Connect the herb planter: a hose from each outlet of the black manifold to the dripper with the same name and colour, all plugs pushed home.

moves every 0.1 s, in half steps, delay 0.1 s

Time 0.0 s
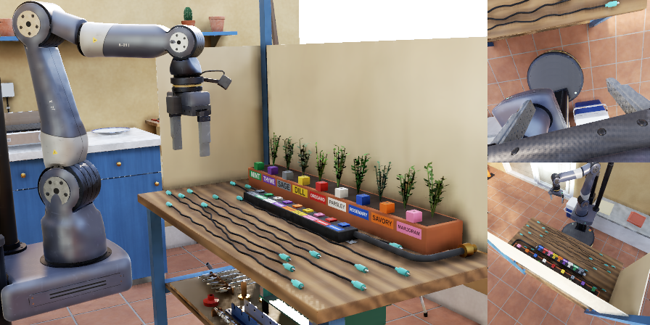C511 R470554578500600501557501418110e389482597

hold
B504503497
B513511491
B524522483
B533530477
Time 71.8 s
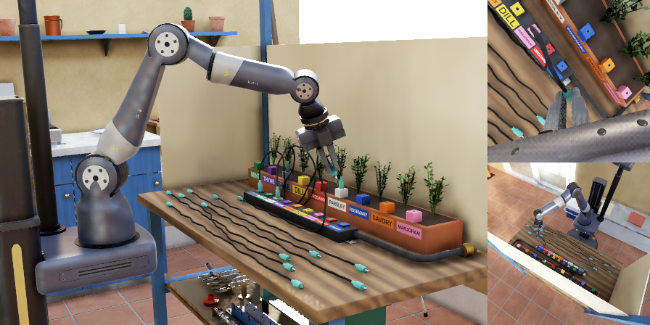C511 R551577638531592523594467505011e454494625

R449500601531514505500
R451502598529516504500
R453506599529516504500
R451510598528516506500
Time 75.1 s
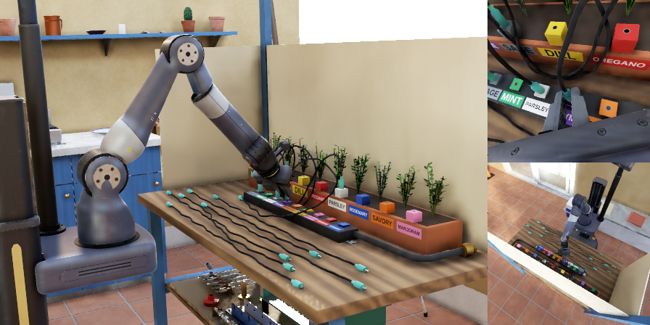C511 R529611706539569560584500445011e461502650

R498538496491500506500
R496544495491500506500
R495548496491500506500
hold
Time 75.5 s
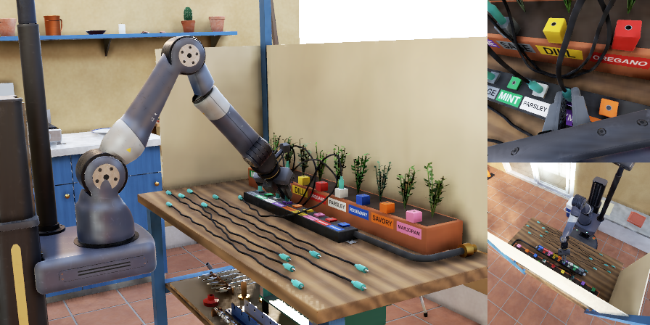C511 R529613706538571560584500446012e462503651

R495536496
R497524498494500505500
R497512498496500502500
R497504498499500502500
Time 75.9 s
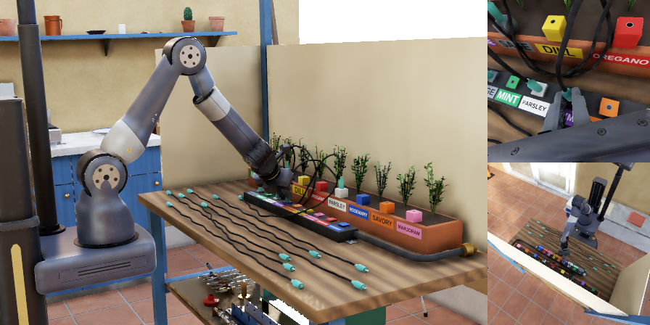C511 R529613706538571559584500446012e462503650

R497498498500500500500
R497496498
hold
hold
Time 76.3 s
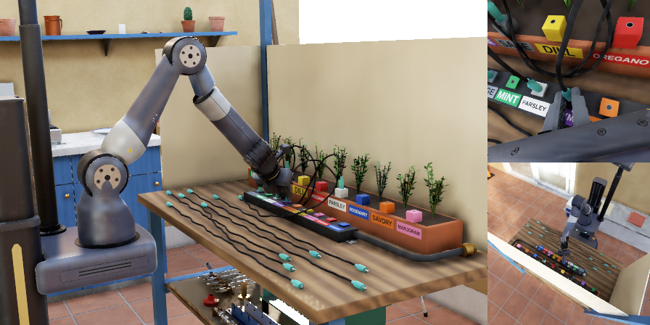C511 R529613706538571559584500446012e461502650

R498498499
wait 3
R498498499500500500510
R498498499500500500508
hold
hold
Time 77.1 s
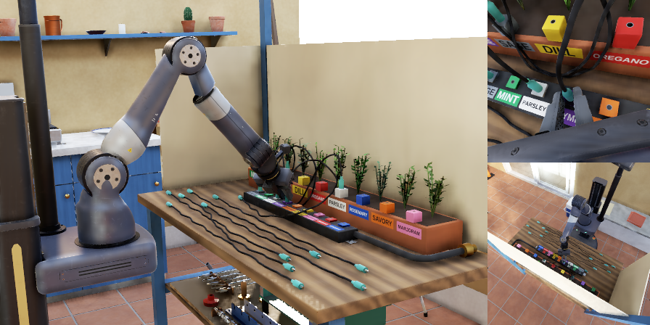C511 R529613706538571559584500445020e461502650

R496494495
R491484489
R487472481503502502500
R483462473507504510503
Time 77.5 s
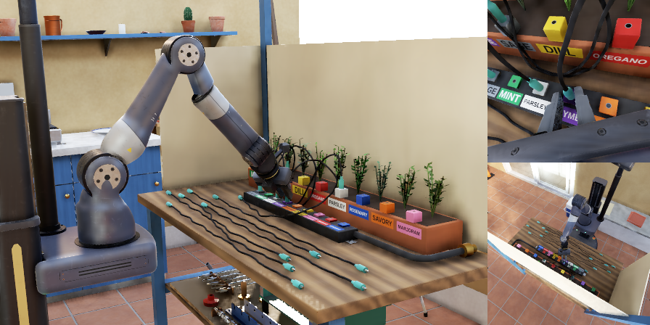C511 R528610705538571559584501445020e459500648

R480456470510504517500
R478454469512506524500
R476452472516510529500
R476452475514510532500
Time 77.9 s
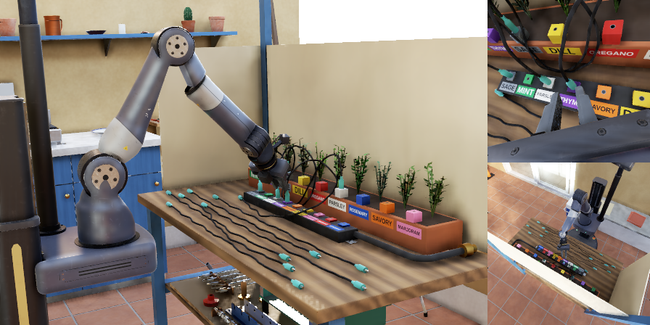C511 R524601698531571564580517442023e453494641

R474450481513510534500
R475450494511510533500
R474452506507510532500
R473456517504510532500
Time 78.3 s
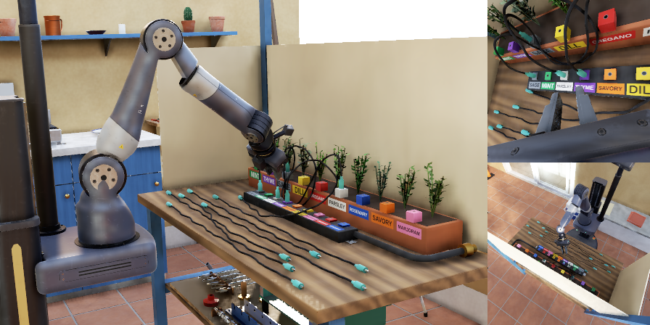C511 R518590696518571568568541439023e447491638

R471458526501512533500
R472464532498514533500
R471470536498514533500
R471474540495514534500
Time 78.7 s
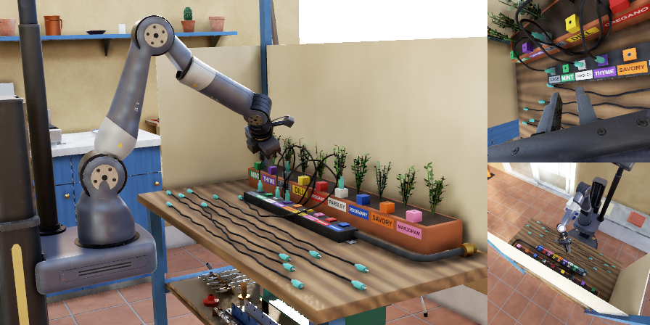C511 R512581702506574566549556433023e443489639

R469478542494514533500
R468484544490516530500
R467490545489518529500
R467494545488520531500
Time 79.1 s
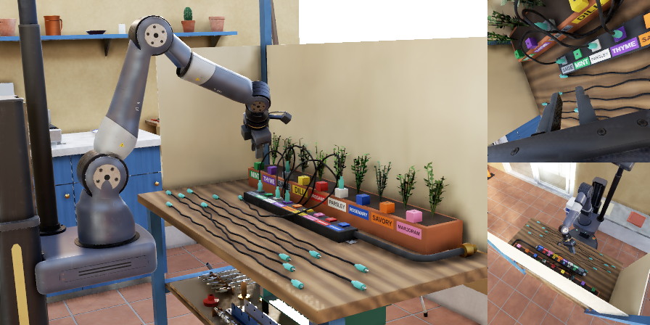C511 R505577711495579561527560425023e442489643

R470498545487520528500
R470502545484520525500
R468506544482522524500
R469510542482522521500
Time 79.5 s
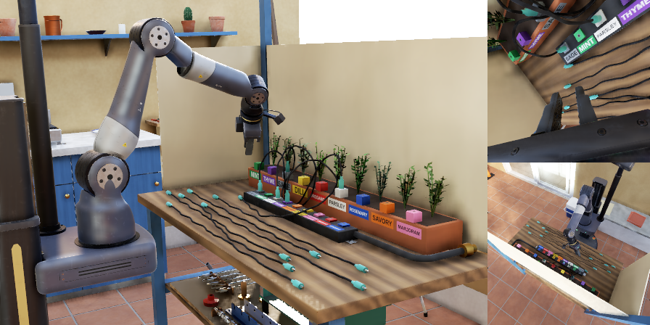C511 R498578722487584553503553415023e442491649

R471512540482524519500
R471516540480526518500
R472518539479526515500
R474524536479526515500
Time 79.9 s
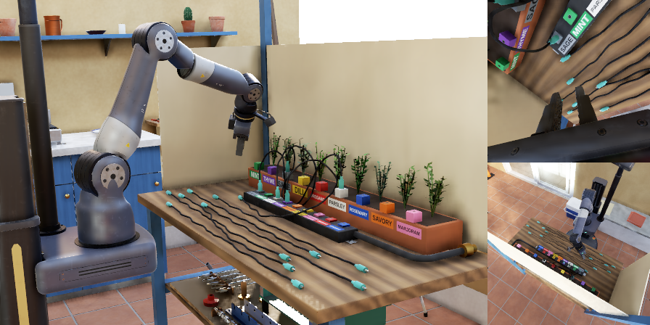C511 R492581731484589542480538410023e443494657

R478526534479528512500
R481528533479528509500
R483532530480530508500
R487536528481530506500
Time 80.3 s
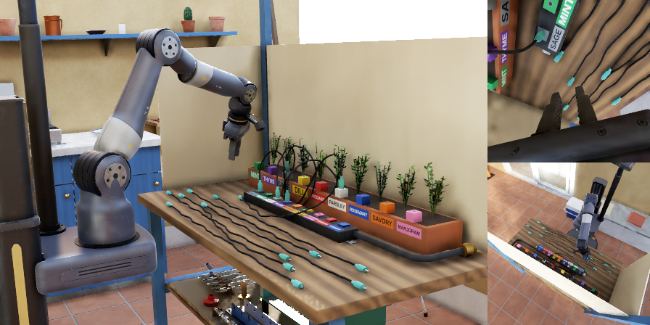C511 R487587739484594530458521411023e444498665

R491538526480530503500
R496540522482532501500
R499540519483532500500
R503538517482532497500
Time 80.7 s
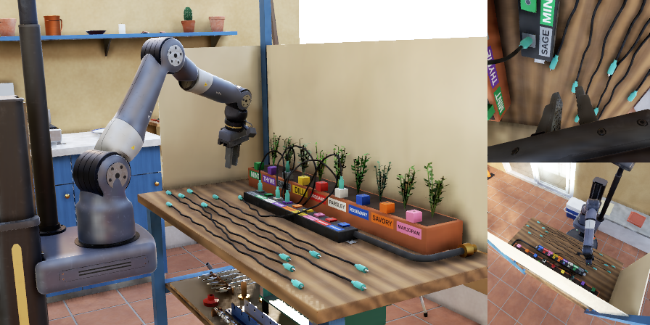C511 R486596745487597519438507422023e446504674

R507540515484532495500
R511540513485532494500
R510538510485532494500
R510534510487530493500
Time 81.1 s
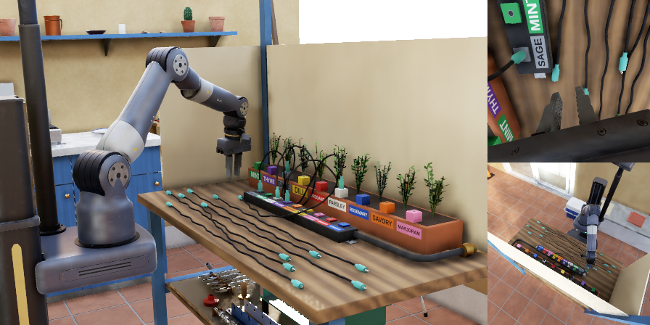C511 R487606748494600508421500439023e447511682

R513530507490526493500
R509526504492520494500
R508520503495512496500
R507514500500506497500
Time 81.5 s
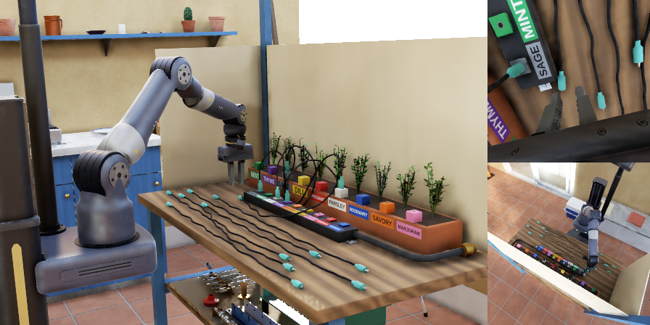C511 R489612750499600500411499454023e448517686

R506510499
R501504498500502500500
hold
hold
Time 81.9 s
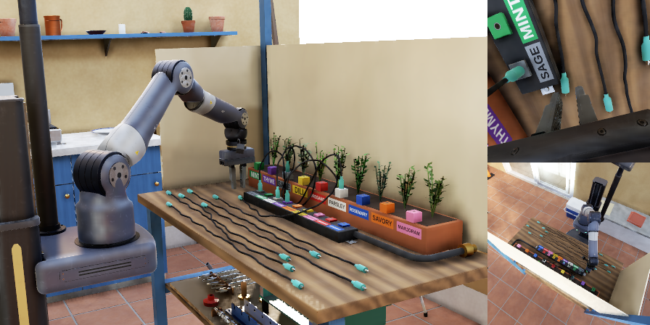C511 R491615750500600500410500456023e449518687

R500496497
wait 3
R501496496
hold
hold
